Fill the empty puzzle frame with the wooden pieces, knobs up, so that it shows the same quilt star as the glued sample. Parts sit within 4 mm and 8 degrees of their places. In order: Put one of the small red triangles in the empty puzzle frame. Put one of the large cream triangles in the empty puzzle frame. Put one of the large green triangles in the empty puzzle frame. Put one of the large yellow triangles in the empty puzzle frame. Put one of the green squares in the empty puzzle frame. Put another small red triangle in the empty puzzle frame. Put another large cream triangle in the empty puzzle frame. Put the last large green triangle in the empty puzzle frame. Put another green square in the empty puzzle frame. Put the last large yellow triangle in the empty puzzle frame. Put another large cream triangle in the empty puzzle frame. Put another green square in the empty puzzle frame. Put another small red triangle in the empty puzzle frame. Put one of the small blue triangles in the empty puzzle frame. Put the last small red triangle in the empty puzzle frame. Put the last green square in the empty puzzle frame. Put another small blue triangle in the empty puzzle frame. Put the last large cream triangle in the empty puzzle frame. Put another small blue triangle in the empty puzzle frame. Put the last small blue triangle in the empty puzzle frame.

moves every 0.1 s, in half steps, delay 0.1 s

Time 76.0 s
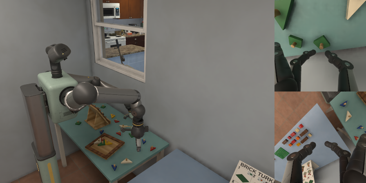C524 R500687476500600500489500599024t500479645i523603629m500520647r477603629e443587436 L502759646536593504470508595024t500522645i523398629m500480647r477398629e410656646

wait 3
L498506500500498500500
L498516500
L496522500500498500500
L496522500
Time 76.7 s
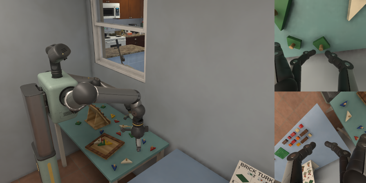C524 R500687476500600500489500599024t500479645i523603629m500520647r477603629e443587436 L502762646536593504469507595024t500522645i523398629m500480647r477398629e410657644

L496514500
L496506500
hold
hold
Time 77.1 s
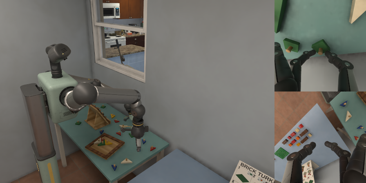C524 R500687476500600500489500599024t500479645i523603629m500520647r477603629e443587436 L502765646536593504469507595024t500522645i523398629m500480647r477398629e411660642

hold
L498498500t500496500m500504500
Lt500495500m500506500
Lt500495500
Lt500495500m500506500
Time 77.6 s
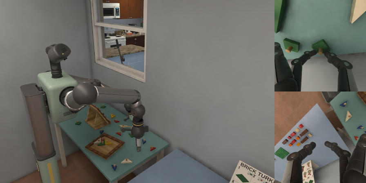C524 R500687476500600500489500599024t500479645i523603629m500520647r477603629e443587436 L502765646536593504469507595018t500519645i523398629m500484647r477398629e411660641

Lt500495500m500506500
Lt500495500m500506500
Lt500499499m500503498
Lt500498499i500502501m500504498r500503503
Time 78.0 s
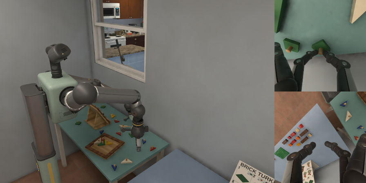C524 R500687476500600500489500599024t500479645i523603629m500520647r477603629e443587436 L502765646536593504469507595011t500516645i523398629m500488648r477398629e411660641

L496492500i500503503r500505504
L496478498i500504504r500505504
L489456491i500505504
L478432477i500502502r500503502e483452549
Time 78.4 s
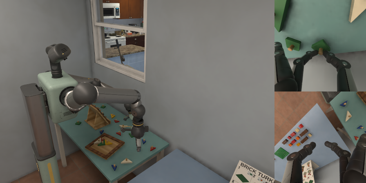C524 R500687476500600500489500599024t500479645i523603629m500520647r477603629e443587436 L502762646536593504469507595011t500516645i523400632m500488647r477402633e410659643

L462436450e477452550
L442460422500502500500e475470542
L427484403e476492530
L423494395498502500500e487502515
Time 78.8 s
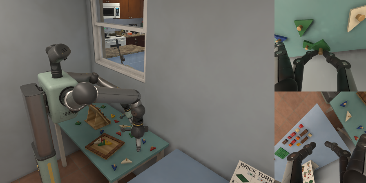C524 R500687476500600500489500599024t500479645i523603629m500520647r477603629e443587436 L492751632536593504470507595011t500516645i523403634m500488647r477405635e405650654

L422498391498504500500r500501501
L422498391500504502500
L420500389
L420500389500502500500e516518475
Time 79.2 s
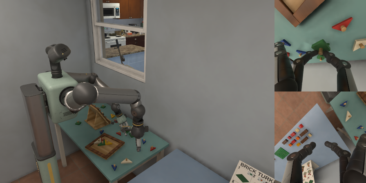C524 R500687476500600500489500599024t500479645i523603629m500520647r477603629e443587436 L476751608536593503472507596011t500516645i523402634m500488647r477405635e403651656

L425504397500504500500e522518466
L436508410e521524462
L449510429e518526465
L469506460e511516479
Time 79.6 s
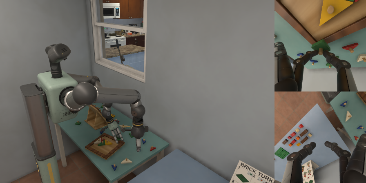C524 R500687476500600500489500599024t500479645i523603629m500520647r477603629e443587436 L460752587536593503473508596011t500516645i523402634m500488647r477406636e406656650

L483502481e505508490
L494500496e504500496
hold
L498498502500502500500
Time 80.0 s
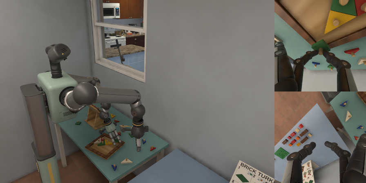C524 R500687476500600500489500599024t500479645i523603629m500520647r477603629e443587436 L458753583536593503473507596011t500516645i523402634m500488647r477406636e408658647

hold
L498498500
hold
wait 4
L498510500502500502500
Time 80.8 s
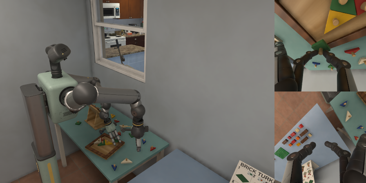C524 R500687476500600500489500599024t500479645i523603629m500520647r477603629e443587436 L458753583536593502474507596011t500516645i523402634m500488647r477406636e408658647

L500522500
L498522500502500500500
L498518502
L496514500
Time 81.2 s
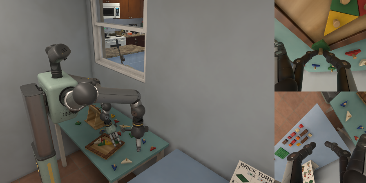C524 R500687476500600500489500599024t500479645i523603629m500520647r477603629e443587436 L458757583535594504474506596011t500516645i523402634m500488647r477406636e408660645

L496508500
L498504500
L498506500
L498508500
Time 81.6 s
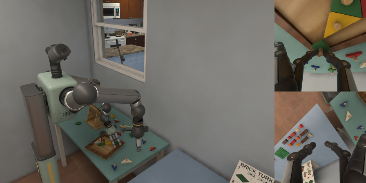C524 R500687476500600500489500599024t500479645i523603629m500520647r477603629e443587436 L458759583535594504474506596011t500516645i523402634m500488647r477406636e408661645

L500508500
L500508500
L500506502
L500502502
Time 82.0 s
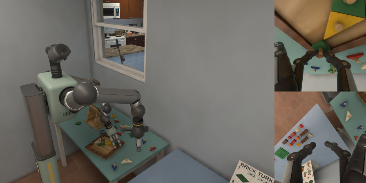C524 R500687476500600500489500599024t500479645i523603629m500520647r477603629e443587436 L458761583535594504474506596011t500516645i523402634m500488647r477406636e408662644

hold
L498500500
hold
hold
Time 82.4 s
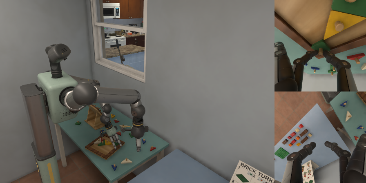C524 R500687476500600500489500599024t500479645i523603629m500520647r477603629e443587436 L459762583535593504474506596011t500516645i523402634m500488647r477406636e408663644

hold
Lt500499499m500502499
L496500500t500499500m500501500
Lt500501500m500499500
L498500500t500501500m500499500
Lt500502500m500499500
L498496500t500502500m500498500
L496484500t500505500m500495500
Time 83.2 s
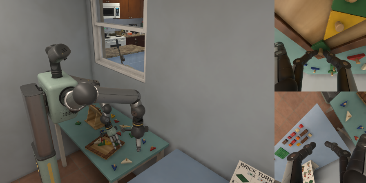C524 R500687476500600500489500599024t500479645i523603629m500520647r477603629e443587436 L459762583535593504474506596013t500517645i523402634m500487647r477406636e408663644

L496472506500500502500i500498498m500493500r500496497
L498460526500504504500t500503500i500496497m500495500r500494495
L495456550498508504500i500496496r500493495e485458543
L496472582497510508500r500495496e466456562
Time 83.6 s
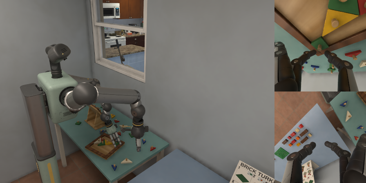C524 R500687476500600500489500599024t500479645i523603629m500520647r477603629e443587436 L458757586534594504475505597023t500521645i523402633m500481647r477403634e407660647

L496490611495512512500i500497497e451462570
L497496627495514514500r500499499
L499498630497514514500
L501498628497514516500
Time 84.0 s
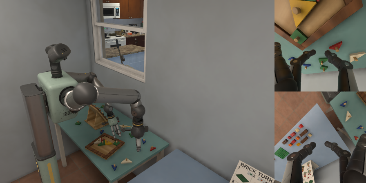C524 R500687476500600500489500599024t500479645i523603629m500520647r477603629e443587436 L458754605527596499482506598024t500522645i523398630m500480647r477398630e397651662

L497498629497514516500
L493498631497512516500e477476522
L487498633497512516500e485474515
L481498628499512514500e495478508
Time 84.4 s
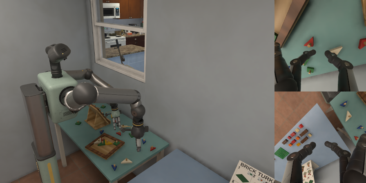C524 R500687476500600500489500599024t500479645i523603629m500520647r477603629e443587436 L458753637514599494493507600024t500522645i523398629m500480647r477398629e389645669

L475500626499510512500
L472508610499510512500
L472520590501510510500
L480524558
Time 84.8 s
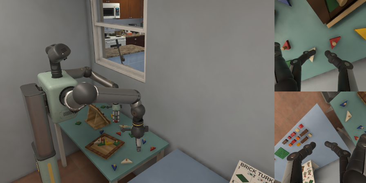C524 R500687476500600500489500599024t500479645i523603629m500520647r477603629e443587436 L453754664503600492501508600024t500522645i523398629m500480647r477398629e388642671

L488522529500502502500
L493512511
hold
L496500500502500500500
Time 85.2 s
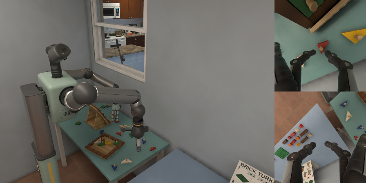C524 R500687476500600500489500599024t500479645i523603629m500520647r477603629e443587436 L450759673500600491504509600024t500522645i523398629m500480647r477398629e389645670

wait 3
L498498500
hold
hold
L498508500
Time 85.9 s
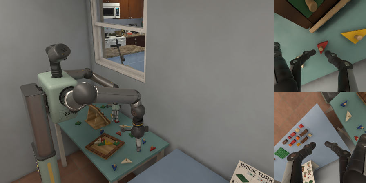C524 R500687476500600500489500599024t500479645i523603629m500520647r477603629e443587436 L450759673500600492504508600024t500522645i523398629m500480647r477398629e389645670

L498518500500498500500
L498524500
L498524500
L496518498
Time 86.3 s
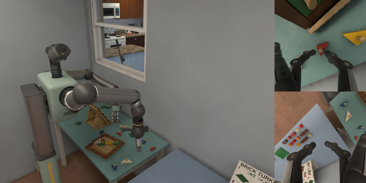C524 R500687476500600500489500599024t500479645i523603629m500520647r477603629e443587436 L450762673500600492503508600024t500522645i523398629m500480647r477398629e390647669

L498510500
hold
hold
hold
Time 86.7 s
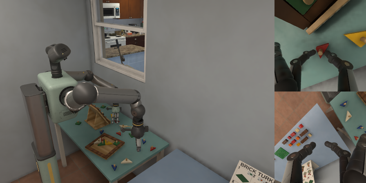C524 R500687476500600500489500599024t500479645i523603629m500520647r477603629e443587436 L450765673500600492503508600024t500522645i523398629m500480647r477398629e390649668

Lt500496500m500505500
L496498500t500494500m500506500
Lm500506500
Lt500494500m500507500
Lt500494500m500506500
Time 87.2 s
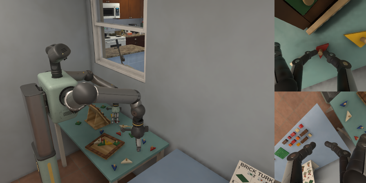C524 R500687476500600500489500599024t500479645i523603629m500520647r477603629e443587436 L450765673500600492503508600014t500517645i523398629m500486647r477398629e390649668

Lt500494499m500507499
Lt500497498i500501501m500505497r500501501
Li500504504r500504503
L498492500i500505504r500506505
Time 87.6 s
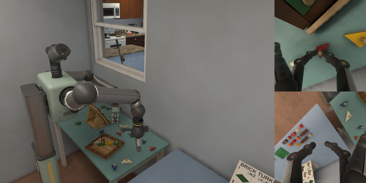C524 R500687476500600500489500599024t500479645i523603629m500520647r477603629e443587436 L450765673500600492503508600009t500514645i523398629m500488647r477398630e390649668

L498480500t500498499i500506505
L497460490500498500500i500503502m500504499r500504503
L498436474500494500500i500503502r500503502
L498436448500490500500
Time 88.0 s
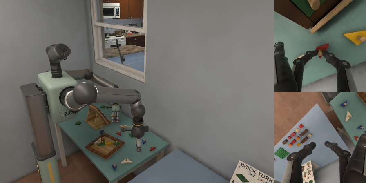C524 R500687476500600500489500599024t500479645i523603629m500520647r477603629e443587436 L450761672500600492502508600009t500515645i523403634m500488647r477404634e389646670

L500454414500484500500e496478506
L498480390500478500500e510494495
L499492376500476500500
L499498372498476500500
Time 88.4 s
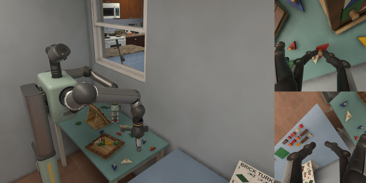C524 R500687476500600500489500599024t500479645i523603629m500520647r477603629e443587436 L451751651501600493488507599009t500515645i523405635m500488647r477406636e387641672

L499500370498476500500
L499498376500476500500
L497500372500476500500e545522459
L495500374498476500500e549522452
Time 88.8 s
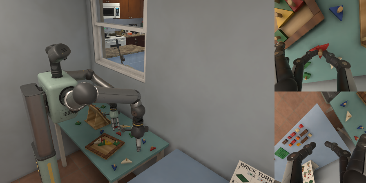C524 R500687476500600500489500599024t500479645i523603629m500520647r477603629e443587436 L451751623502600493470508595009t500515645i523405635m500488647r477406635e393646666

L497502372498476500500
L498506382500478500500
L497508398500482500500
L497508424500488500500
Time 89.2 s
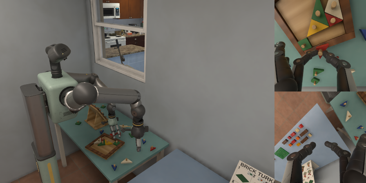C524 R500687476500600500489500599024t500479645i523603629m500520647r477603629e443587436 L451752595503600493454508589009t500515645i523405635m500488647r477406635e404652655

L497504458500492500500
L495502482
hold
hold
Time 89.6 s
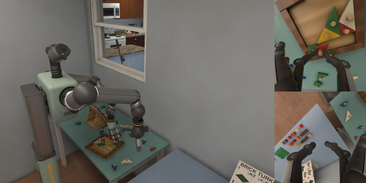C524 R500687476500600500489500599024t500479645i523603629m500520647r477603629e443587436 L450753587503600493450508586009t500515645i523405635m500488647r477406635e408655648

hold
hold
hold
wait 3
L498510502500496498500
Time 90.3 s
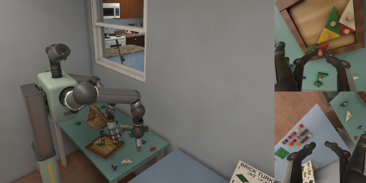C524 R500687476500600500489500599024t500479645i523603629m500520647r477603629e443587436 L450753587503600493450508586009t500515645i523405635m500488647r477406635e408655648

L496522502500494498500
L496524502500496498500
L498520500
L498514500
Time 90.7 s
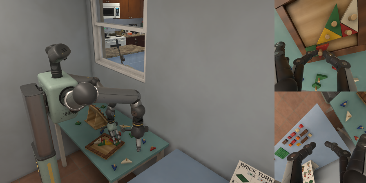C524 R500687476500600500489500599024t500479645i523603629m500520647r477603629e443587436 L450757587504600493447508585009t500515645i523405635m500488647r477406635e407658648

L498508500
L498506500
L498506500
L498508498
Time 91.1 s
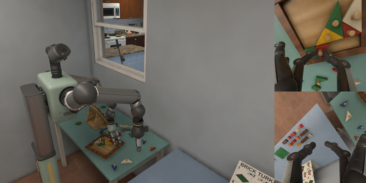C524 R500687476500600500489500599024t500479645i523603629m500520647r477603629e443587436 L450760587505600493447508585009t500515645i523405635m500488647r477406635e407659647

L496508498
L496508498
L498506500
hold
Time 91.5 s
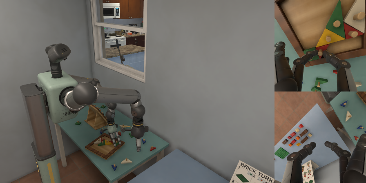C524 R500687476500600500489500599024t500479645i523603629m500520647r477603629e443587436 L450762587505600493447508585009t500515645i523405635m500488647r477406635e407661646

L498500500
hold
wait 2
L498500500t500499500m500502499
Lt500501500m500501500
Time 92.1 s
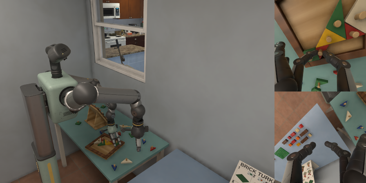C524 R500687476500600500489500599024t500479645i523603629m500520647r477603629e443587436 L450763587505600493447508585009t500515645i523405635m500488647r477406635e407661646

Lm500499500
Lt500501500m500499500
Lt500501500m500498500
L498496500t500502500
L498484502t500505500m500495500e504486504
L499470508t500505500i500496497m500494500r500496497e503478510
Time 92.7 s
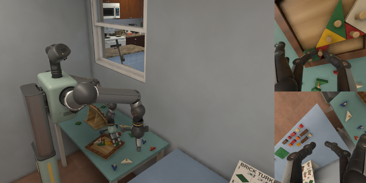C524 R500687476500600500489500599024t500479645i523603629m500520647r477603629e443587436 L451763587505600493447508585013t500516645i523405635m500486647r477406635e407661646

L506458528500502500500i500494496r500494495e497470520
L514454553500504500500i500494495r500493495e490464531
L522470585500508500500i500496497r500495496e481466539
L530488612500510500500i500498498e475472540
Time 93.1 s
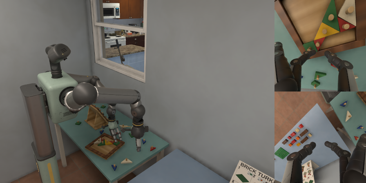C524 R500687476500600500489500599024t500479645i523603629m500520647r477603629e443587436 L452755593505600493449508585023t500521645i523400631m500480647r477400631e406655651

L535498624498510500500e478476534
L535500630500510500500r500497497
L535500632500512500500i500498498r500496496
L535498628500512500500i500497498r500496496
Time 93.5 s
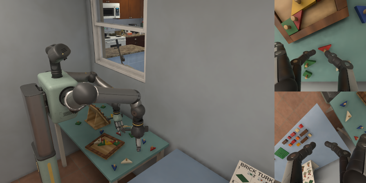C524 R500687476500600500489500599024t500479645i523603629m500520647r477603629e443588436 L460754619504600493456508589024t500521645i523401632m500480647r477401632e401649659

L532508616502510500500
L527518600502508500500i500497497
L517524565
L506522534
